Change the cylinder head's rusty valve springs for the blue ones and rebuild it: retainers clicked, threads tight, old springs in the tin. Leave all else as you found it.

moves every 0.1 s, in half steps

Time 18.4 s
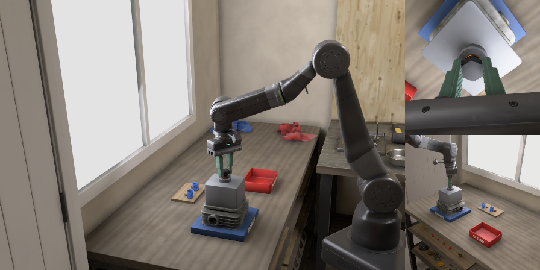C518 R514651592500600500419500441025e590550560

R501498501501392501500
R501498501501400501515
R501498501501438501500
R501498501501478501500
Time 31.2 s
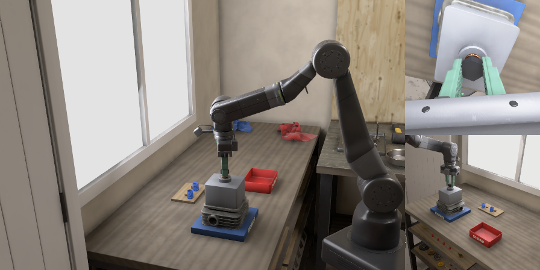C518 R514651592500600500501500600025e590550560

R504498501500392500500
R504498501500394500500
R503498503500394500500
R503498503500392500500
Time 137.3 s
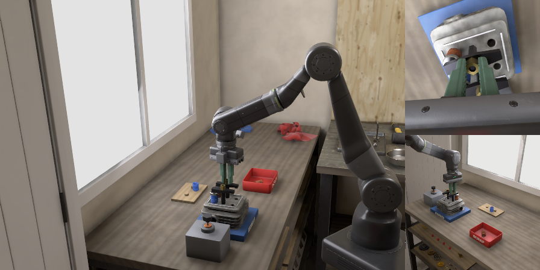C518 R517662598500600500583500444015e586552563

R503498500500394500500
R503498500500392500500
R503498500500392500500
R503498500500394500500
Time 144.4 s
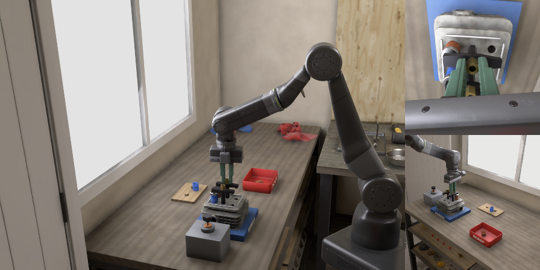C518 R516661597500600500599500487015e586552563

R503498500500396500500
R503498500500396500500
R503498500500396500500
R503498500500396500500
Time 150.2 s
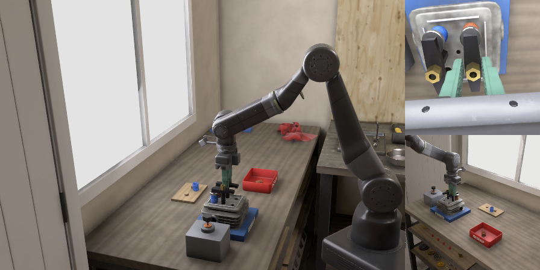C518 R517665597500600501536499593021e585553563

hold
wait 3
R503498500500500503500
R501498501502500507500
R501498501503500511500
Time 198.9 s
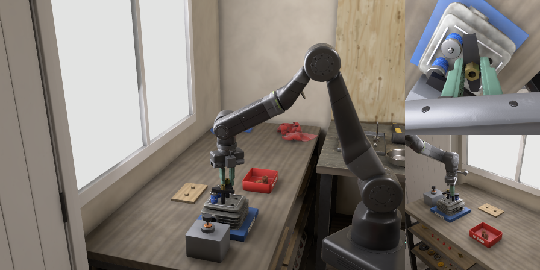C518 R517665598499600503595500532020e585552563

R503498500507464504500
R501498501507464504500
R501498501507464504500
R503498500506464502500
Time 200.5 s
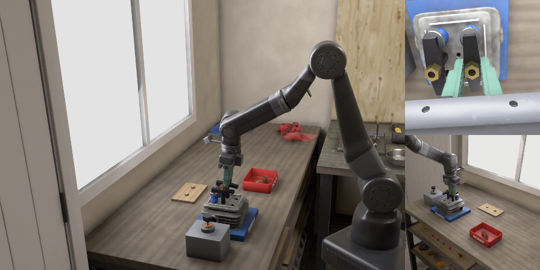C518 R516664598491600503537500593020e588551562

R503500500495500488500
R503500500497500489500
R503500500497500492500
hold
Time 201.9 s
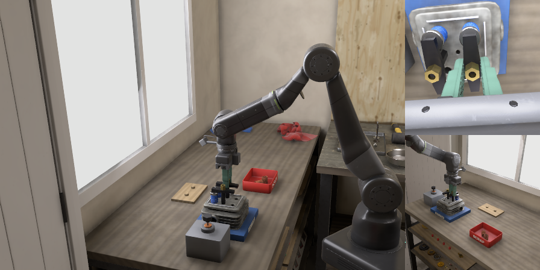C518 R517665598500600500536500593020e585553564

hold
hold
hold
R503494500
R503486500
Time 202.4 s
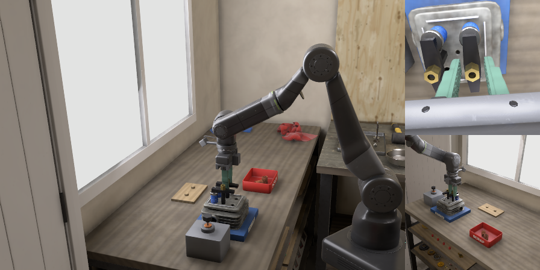C518 R517665598500600500536500593030e585553564

R503482500
R503482500
R501486499500478500500
R500492500500436500500
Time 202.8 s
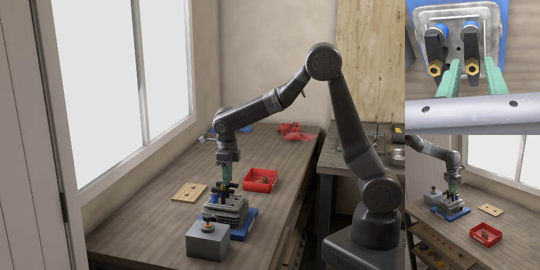C518 R517662597500600500530500595030e586552563

R503496500500406500500
R503498500500398500500
R503498500500396500500
R503498500500396500500
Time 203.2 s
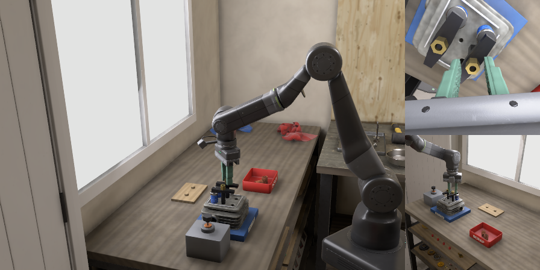C518 R517661597500600500459500591030e586552563

R503498500500396500500
R503500500500396500500
R503500500500396500500
R503498500500398500500
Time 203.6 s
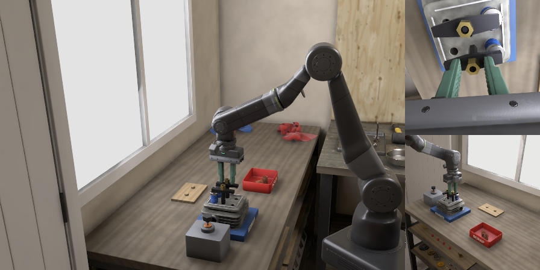C518 R517661597500600500407500536030e586552563

R503498500500398500500
R503498500500396500500
R503498500499396501500
R503498500499396501500
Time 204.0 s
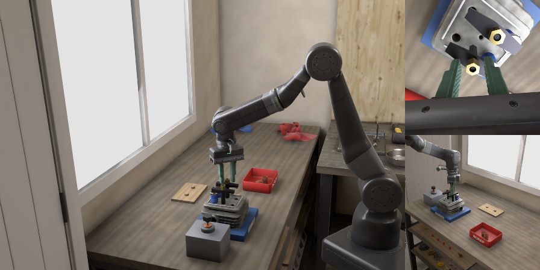C518 R517661597500600500408500460030e586552563

R503498500500396500500
R503500500501396501500
R501500501500420500500
R501498501500462500500
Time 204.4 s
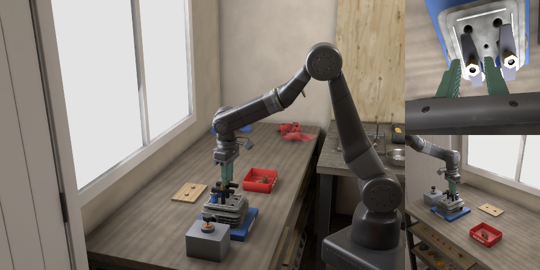C518 R517661597500600500457500410030e586552563

hold
hold
R503498500500500500470
hold
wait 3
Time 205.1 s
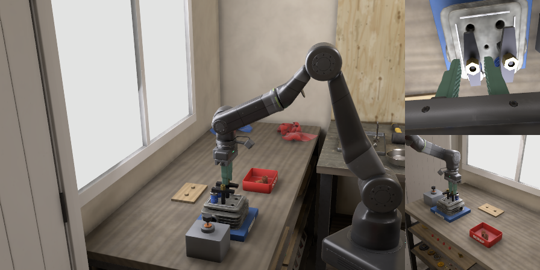C518 R517661598500600500460500408030e586552563

hold
hold
hold
hold
hold
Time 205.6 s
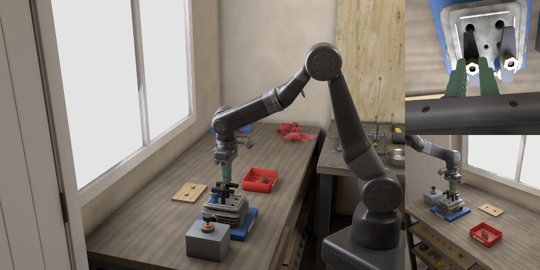C518 R516661597500600500460500408015e586552563

R503498500500544500500
R503498500500588500500
R503498500500604500500
R503498500500606500500
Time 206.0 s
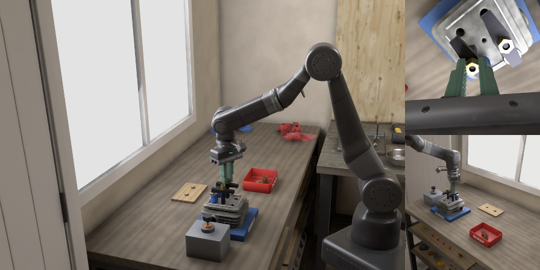C518 R516661597500600500415500448015e586552563

R503498500500606500500
R503498500500606500500
R503498500501606501500
R503498500501606501500
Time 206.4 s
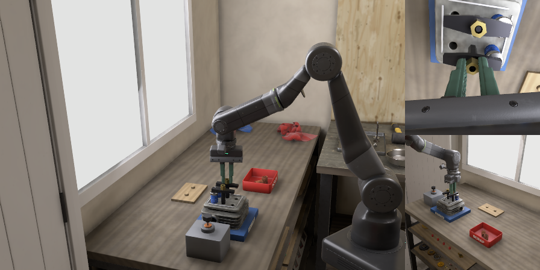C518 R516661597500600500403500525015e586552563

R503498500500606500500
R503498500500606500500
R503498500500606500500
R503498500500606500500
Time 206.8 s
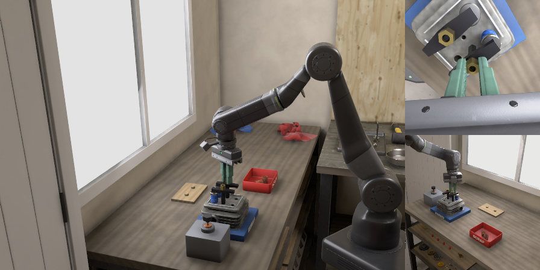C518 R516661597500600500450500586015e586552563

R503498500500606500500
R503498500500606500500
R503498500500606500500
R503498500500608500500
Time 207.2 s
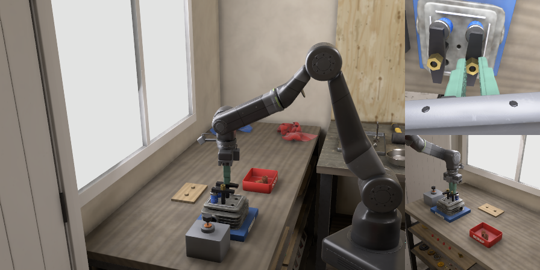C518 R516661597500600500526500596015e586552563

R503498500500608500500
R503498500500606500500
R503498500500606500500
R503498500500606500500
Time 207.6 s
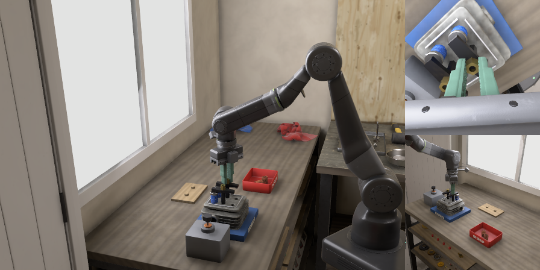C518 R516661597500600500582500557015e586552563

R503498500500606500500
R503498500500606500500
R503498500500606500500
R503498500500606500500
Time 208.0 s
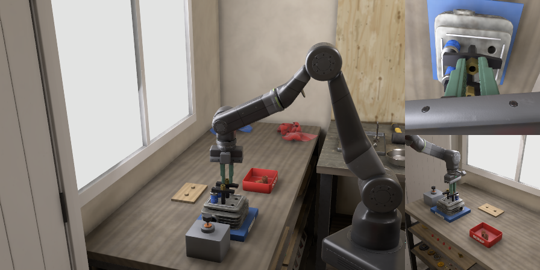C518 R516661597500600500596500471015e586552563

R503498500500606500500
R503498500500606500500
R503498500500606500500
R503498500500606500500
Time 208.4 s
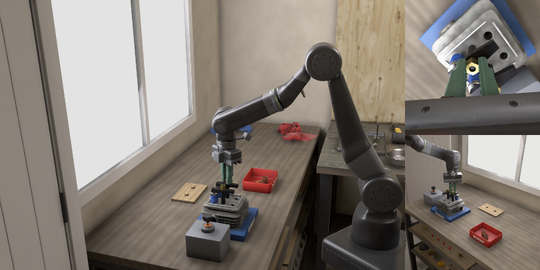C518 R516661597500600500555500417015e586552563

R503498500500606500500
R503498500500600500511
R503498500500562500500
R503498500500522500500
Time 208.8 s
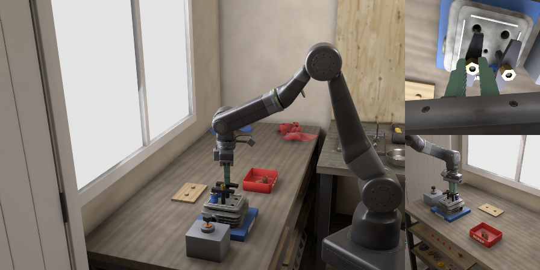C518 R516662597500600500491500400016e586552563

hold
hold
hold
R503500500500492500500
R503500500500456500500
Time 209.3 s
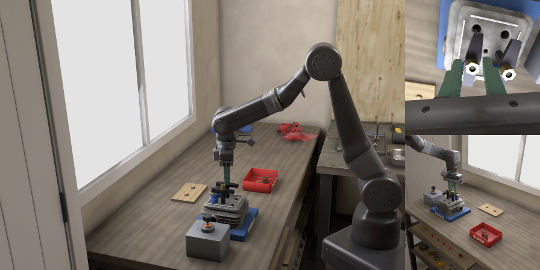C518 R517662597500600500493500400026e586552563

R503498500500416500500
R503498500500396500500
R503498500500392500500
R503498500500392500500
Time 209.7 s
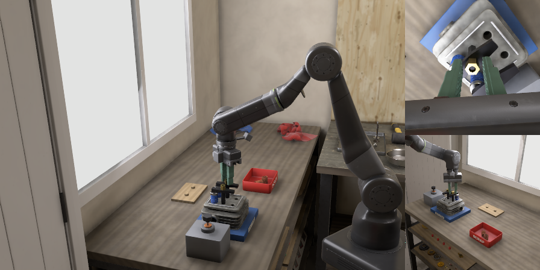C518 R517662597500600500559500419026e586552563

R503498500500392500500
R503498500500392500500
R503498500500394500500
R503498500500394500500
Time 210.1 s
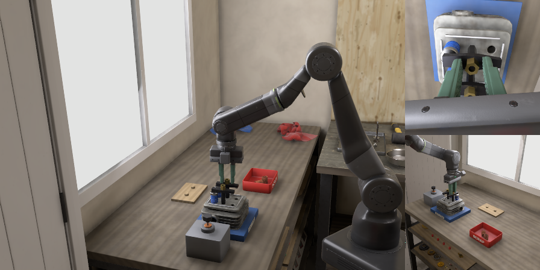C518 R517661597500600501599500487026e586552563

R501500499500392500500
R501500499500392500500
R503498500500392500500
R501498501500392500500
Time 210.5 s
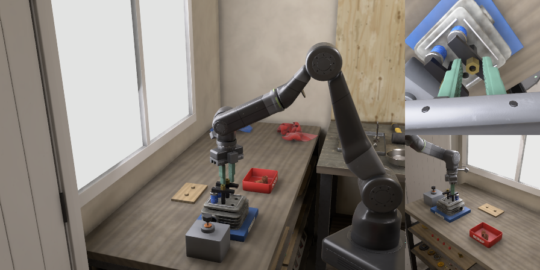C518 R517662597500600500578500563026e586552563

R501498501500394500500
R503498500500394500500
R503498500500392500500
R503498500500392500500
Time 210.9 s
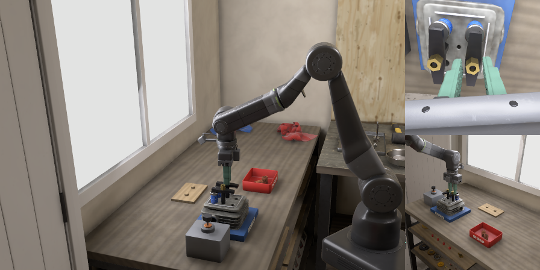C518 R517661597500600500509500600026e586552563

R503500500500392500500
R503498500500392500500
R503498500500394500500
R503498500500394500500
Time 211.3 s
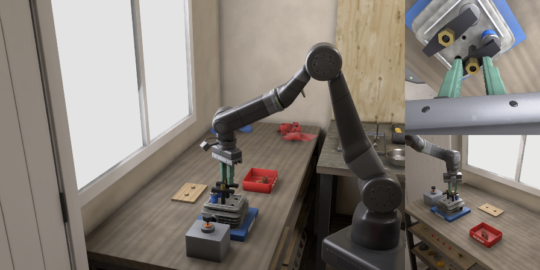C518 R517661597500600500442500582026e586552563

R503500500500392500500
R503500500500392500500
R503498500500392500500
R503498500501392501500
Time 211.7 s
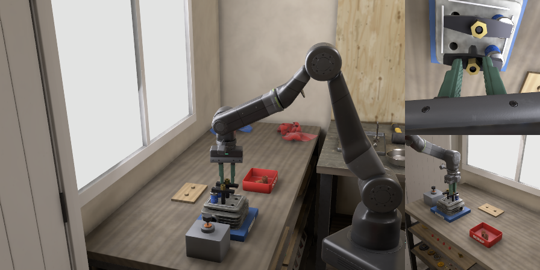C518 R517662597500600500400500505026e586552563

R503498500501400501500
R503498500500438500500
R501498501500478500500
hold
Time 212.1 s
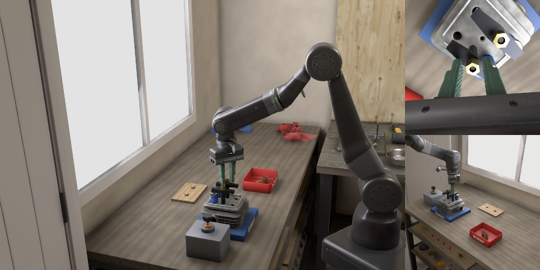C518 R517662597500600500409500458026e586552563

R503498500500500500474
hold
hold
hold
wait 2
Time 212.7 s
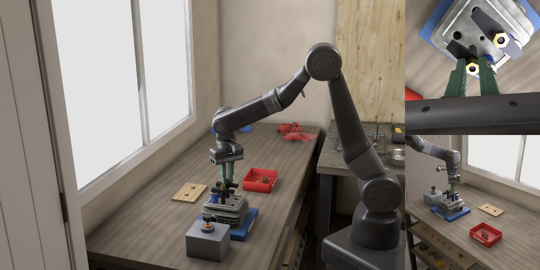C518 R516661597500600500409500458015e586552563

hold
hold
R503500500500544500500
R503500500500586500500
R503500500500602500500
